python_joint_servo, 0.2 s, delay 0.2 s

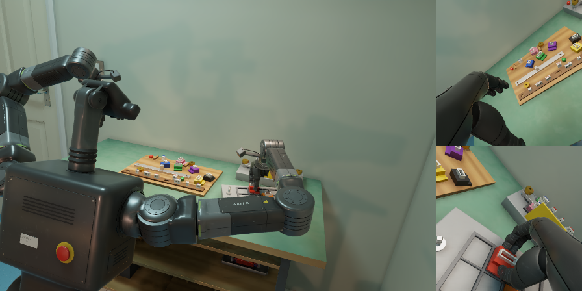R joints 123 71 -96 93 95 -62 3, 589 -379 71, 1 1 -100, 94 35 1, 25, tips 15 27 124, 24 67 125, 6 66 125, -10 43 56, -22 42 51. L joints 154 40 -78 113 106 -104 76, 386 124 302, 0 0 -100, -100 0 0, 96, tips 15 12 123, 21 -106 124, 4 -106 125, -13 -107 122, -28 -104 102. Torso joints 119. Base. Camera -458 -499 598, 91 25 -34, 29 -95 9
right.servo_j([2.140, 1.233, -1.683, 1.622, 1.654, -1.075, 0.044])
right.gripper.move(0.025)
right.move_thumb(0.015, 0.027, 0.124)
right.move_index(0.024, 0.067, 0.125)
right.move_middle(0.006, 0.066, 0.125)
right.move_ring(-0.010, 0.043, 0.056)
right.move_little(-0.022, 0.042, 0.051)
left.servo_j([2.693, 0.698, -1.358, 1.972, 1.858, -1.821, 1.328])
left.gripper.move(0.096)
left.move_thumb(0.015, 0.012, 0.123)
left.move_index(0.021, -0.106, 0.124)
left.move_middle(0.004, -0.106, 0.125)
left.move_ring(-0.013, -0.107, 0.122)
left.move_little(-0.028, -0.104, 0.102)
torso.move(0.119)
base.move(0.000, 0.000, 0.000)

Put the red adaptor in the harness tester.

right.servo_j([2.123, 1.236, -1.686, 1.627, 1.647, -1.054, 0.045])
right.gripper.move(0.027)
right.move_thumb(0.014, 0.025, 0.125)
right.move_index(0.024, 0.069, 0.125)
right.move_middle(0.006, 0.068, 0.125)
right.move_ring(-0.010, 0.042, 0.056)
right.move_little(-0.021, 0.041, 0.051)
